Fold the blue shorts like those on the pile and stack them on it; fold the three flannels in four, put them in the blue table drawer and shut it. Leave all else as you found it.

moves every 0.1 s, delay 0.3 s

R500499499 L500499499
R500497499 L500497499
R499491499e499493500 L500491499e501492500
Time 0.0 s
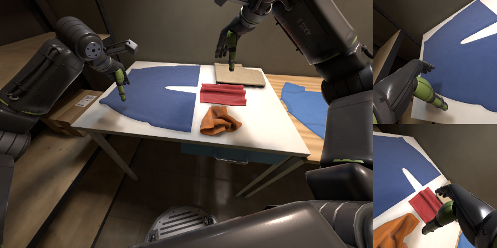C548 R535547369499600500480500598096t515488623i521606624m504606625r487607622l472604602e595541313 L438572362500600500521500402096t515512623i521394624m504394625r487393622l472396602e396559289 E488548

R499484498e499485501 L499484499e500486500
R500477498e499480501 L499478499e500480500
R500473499e498477501 L500474499e501477501
R499476499e499478500 L500476499e501479501
R499479499e500480500 L500479498e500481500
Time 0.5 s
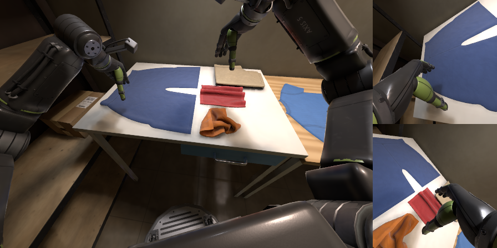C548 R535546369499600500480500598096t515488623i521606624m504606625r487607622l472604602e595541313 L438571362500600500521500402096t515512623i521394624m504394625r487393622l472396602e396558289 E488548

R500479499e500480500 L499479498e500480500
R500479499e500481500 L499479499e500480500
R500480499e500482500 L499480499e500481500
R500481498e500483501 L500481499e500482500
R500479498e500481501 L500479499e500480500
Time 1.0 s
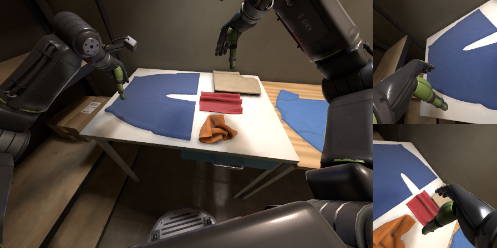C548 R535545369499600500480500598096t515488623i521606624m504606625r487607622l472604602e594541313 L438570361500600500521500402096t515512623i521394624m504394625r487393622l472396602e396559289 E488548

R499478499e500479500 L500478499e500479500
R499482499e501481500 L500482498e500482500
R500488499e502486500 L499489498e499487499
L499495499
hold
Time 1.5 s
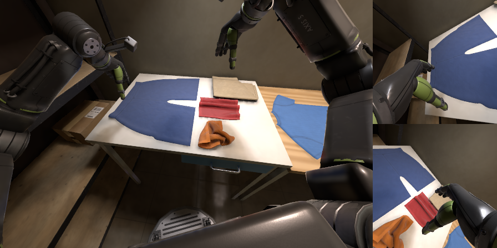C548 R535545369499600500480500598096t515488623i521606624m504606625r487607622l472604602e594541313 L438570362500600500521500402096t515512623i521394624m504394625r487393622l472396602e396559289 E488548

hold
R499497498
hold
B501500500
B505499498
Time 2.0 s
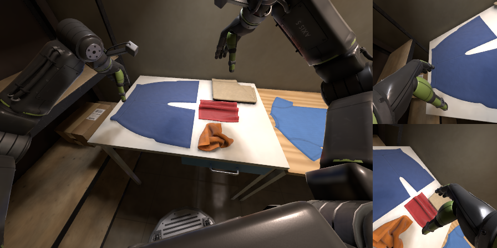C548 R535548369499600500480500598096t515488623i521606624m504606625r487607622l472604602e595541313 L438572361500600500521500402096t515512623i521394624m504394625r487393622l472396602e396559288 E488548

B513499496
B521498494
B529497492
B535496490
B541496488
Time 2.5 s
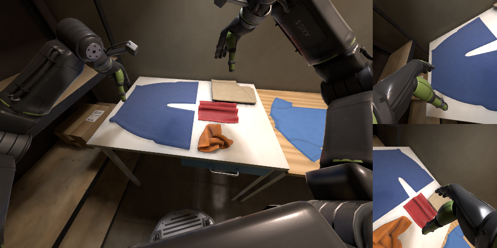C548 R535547370499600500480500598096t515488623i521606624m504606625r487607622l472604602e595542315 L438572362500600501521501402096t515512623i521394624m504394625r487393622l472396602e396559290 E488548

B546495487
B550495486
B553494485
B555494484
B556494483
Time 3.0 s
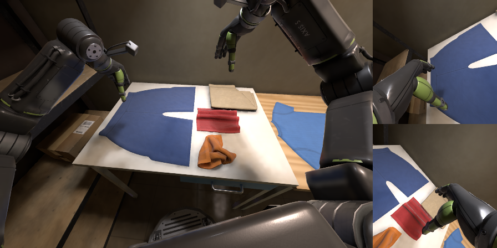C548 R535548370499600500480500598096t515488623i521606624m504606625r487607622l472604602e595541311 L438572362500600500521500402096t515512623i521394624m504394625r487393622l472396602e396559286 E488548

B555494484
B554494485
B551494485
B547495486
B542496488
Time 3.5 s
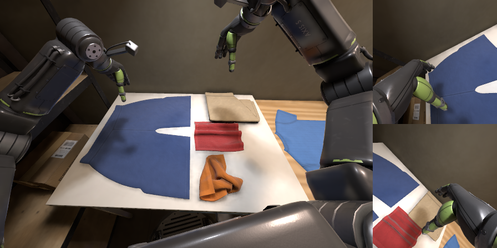C548 R535548369499600500480500598096t515488623i521606624m504606625r487607622l472604602e595541310 L438572361500600500521500402096t515512623i521394624m504394625r487393622l472396602e396559284 E488548

B537496489
B531496491
B524497493
B516499495
B508500498
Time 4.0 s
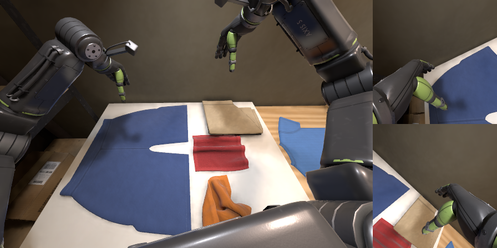C549 R535548369499600500480500598096t515488623i521606624m504606625r487607622l472604602e595541311 L438572361500600500521500402096t515512623i521394624m504394625r487393622l472396602e396559285 E488548

hold
hold
hold
hold
hold
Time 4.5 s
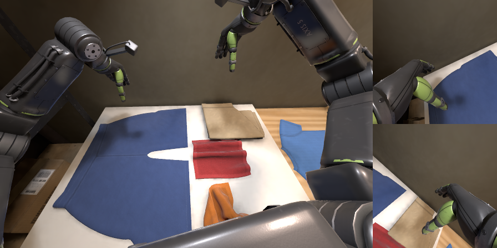C548 R535547368499600500480500598096t515488623i521606624m504606625r487607622l472604602e596541312 L438572361500600500521500402096t515512623i521394624m504394625r487393622l472396602e396559288 E488548

hold
hold
hold
hold
R499499499t500501500i500499500m500499500r500499500l500499500 L499499499t500499500i500501500m500501500r500501500l500501500
